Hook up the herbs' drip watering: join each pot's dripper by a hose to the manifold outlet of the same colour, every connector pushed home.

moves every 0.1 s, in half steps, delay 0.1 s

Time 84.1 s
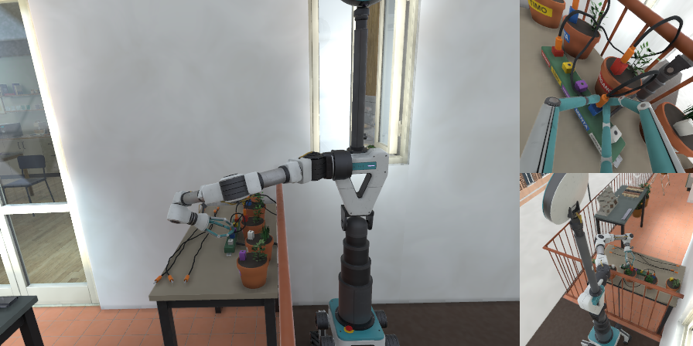C516 R455669595577551540549495413006t500481697i503503699m497502699e473590525

hold
hold
R504508502
R504516502
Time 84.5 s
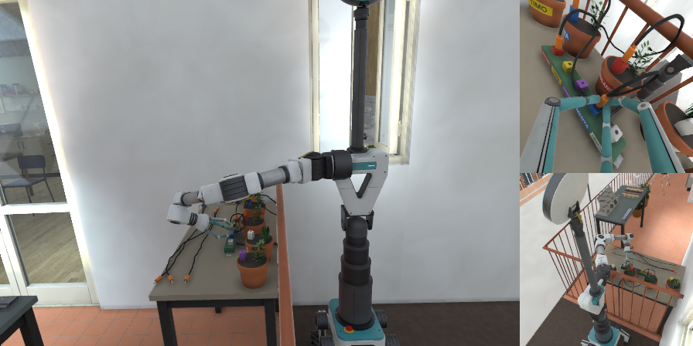C516 R455669595577551540549495413005t500481697i503503699m497502699e473590525

R504522502
R502526501
R503524499
Rt500538483
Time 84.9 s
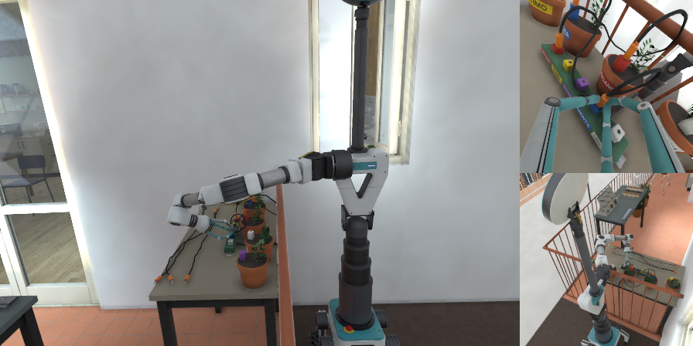C516 R455671595577550540548496413005t500481697i504503700m498503698e472592526

R503508499
R503500499
hold
hold
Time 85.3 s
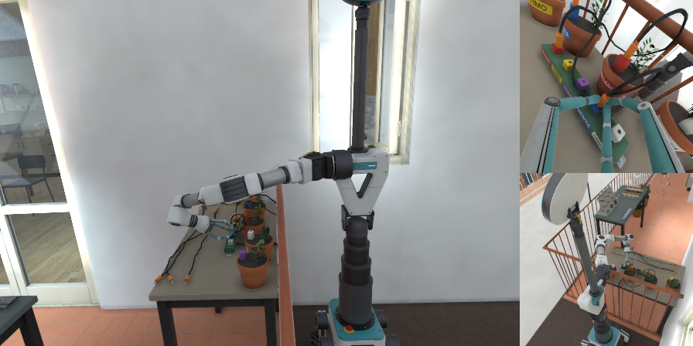C516 R455671595577550540548496413005t500481696i504503700m498502699e472592526

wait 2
Rt500489500i502501500m497501501
R502502501t500484500
Rt500483500i501501500
Rt500491501
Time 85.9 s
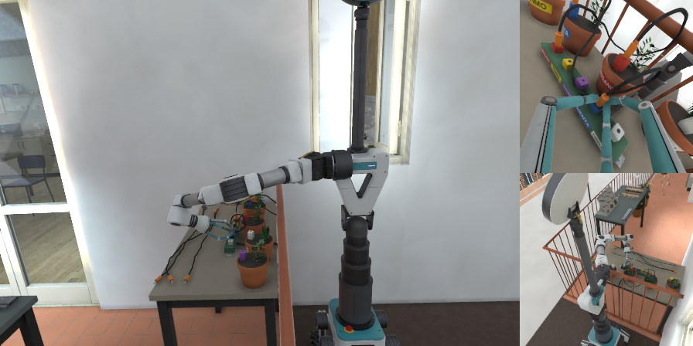C516 R455671594577551540549495413017t500469696i507504700m495503699e472592526

Rt500503502
R504496502t500507502i498497499m499499500
Rt500507501i497496498m499498500
Ri496495498m499497500
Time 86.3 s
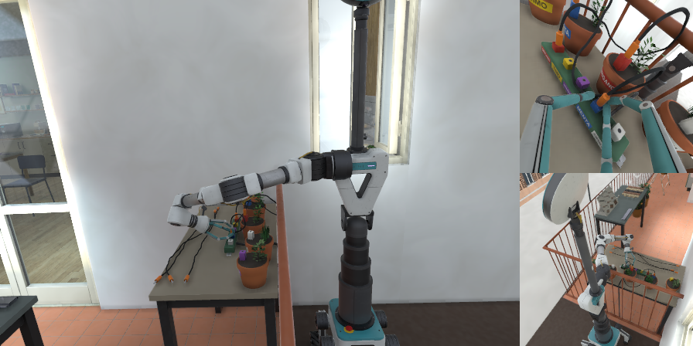C516 R455671594577551540548495413017t500470698i506504700m494504700e472591526

Ri496495497
Rm500497499
Ri496495498m501498499
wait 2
R500494500
R496488498
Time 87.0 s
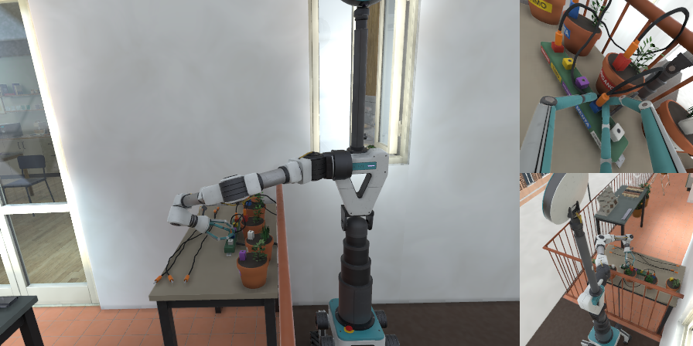C516 R455671594577551540548495413014t500472698i505503699m494502699e472591526

R487478491
R473464487500498504500
R457444483499498511500i503502501m501502500
R446428482497498516500t500499500
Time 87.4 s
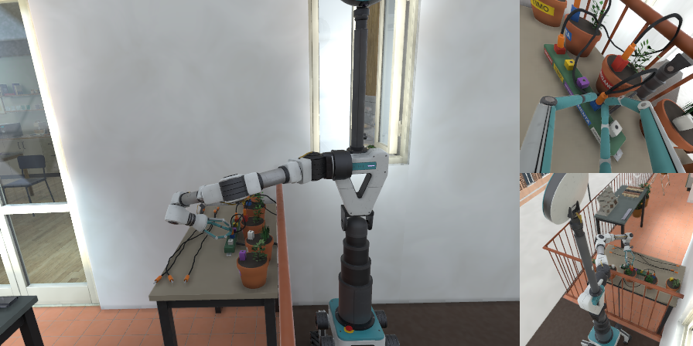C516 R451667592575552540549496413013t500472698i504500699m493501699e473589525

R457438488t500498500i502503501
R477462493498500508500t500498501
R492484498t500498501i499500500
R500494500499500502500
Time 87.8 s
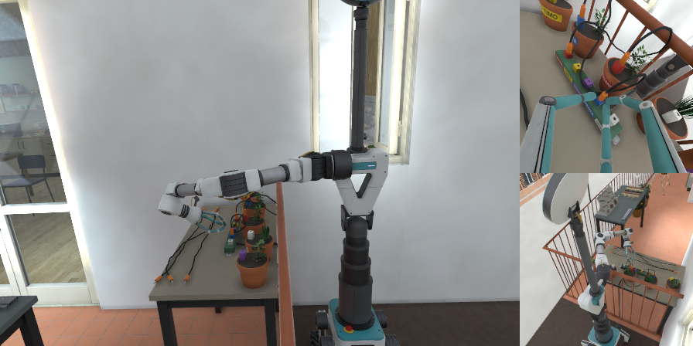C516 R445660591572557540550498413017t500470699i506503700m494503699e473586525

R504496502
hold
hold
R489476499496498507500
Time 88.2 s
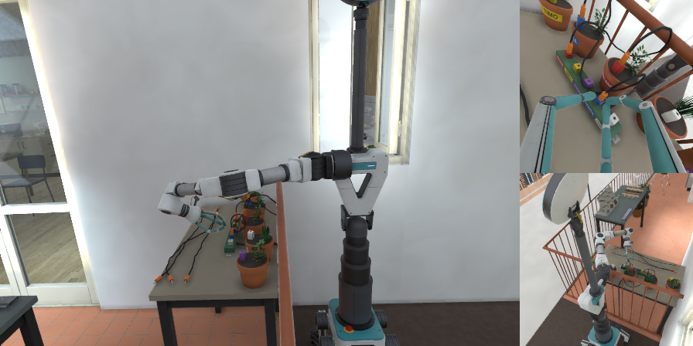C516 R445660590572558539550498413017t500469699i506503700m494503699e473586525

R473454496492496516500
R456428490485494526500
R446412487479490534500
R439404483474488539500
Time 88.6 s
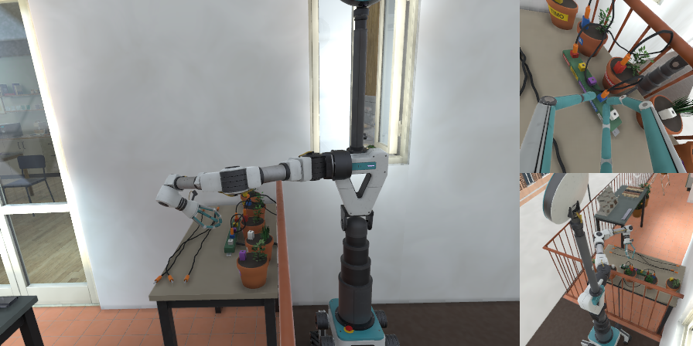C516 R439652589563568537552498415017t500469699i506503700m494503699e474579522

R439404479472484540500
R437408474472482540500
R435414468472480540500
R433418460473478538500
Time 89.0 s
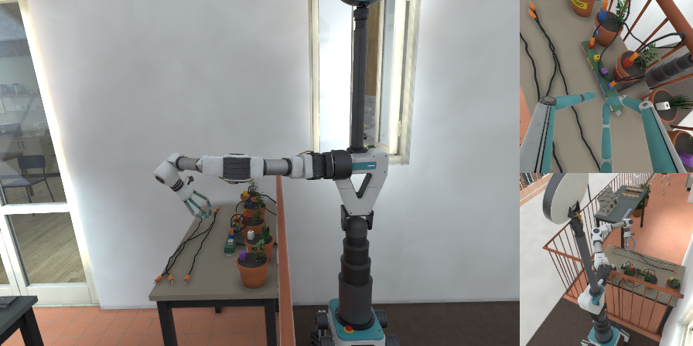C516 R427639584543585530561497421017t500469699i506503700m494503699e478566520

R432422453473476538500
R429428445475474537500
R424436436475472537500
R423448426474470534500
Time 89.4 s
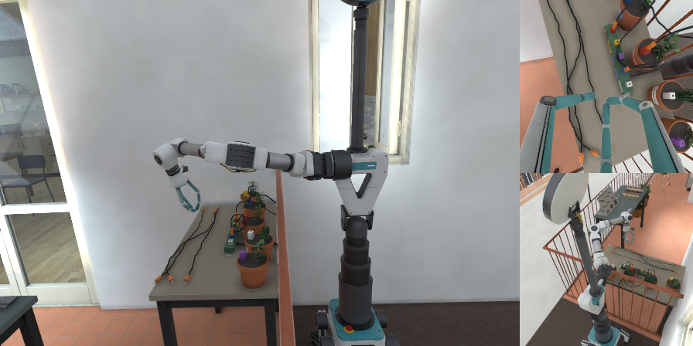C516 R414628575521595521571500430017t500469699i506503700m494503699e483556519

R419458416475470532500
R419476407474468530500
R418492399474466530500
R422514395475466528500
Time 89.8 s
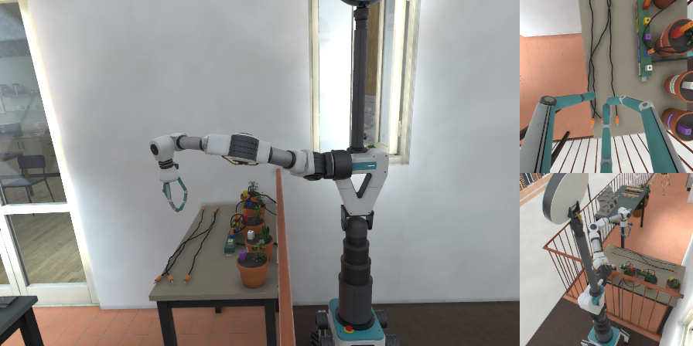C516 R399624560503599510582504443017t500469699i506503700m494503699e485550519

R425534394477464524500
R431556399477466520500
R439576406478466518500
R448596416477466515500
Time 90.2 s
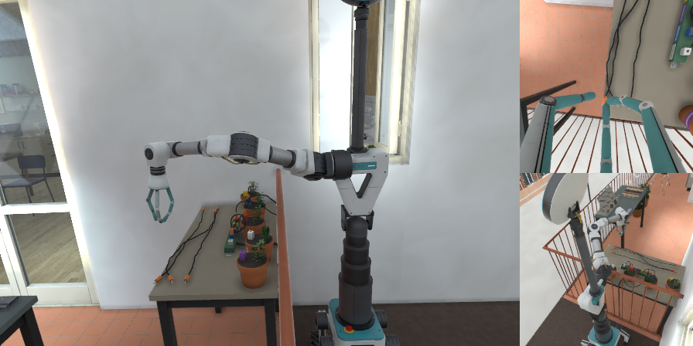C516 R386632542491600497591507459017t500469699i506503700m494503699e484551520

R458610426478468514500
R467622441478470509500
R472630453479472506500
R479636465480476499500
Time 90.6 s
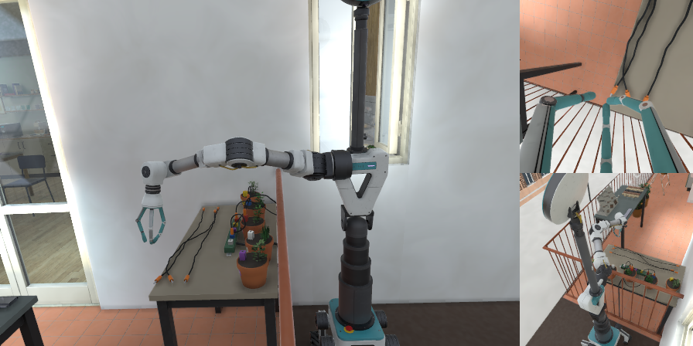C516 R379651530487598483596508475017t500469699i506503700m494503699e479557524

R484638474483480494500
R491622482487486489500
R494598490492492489500
R497558496
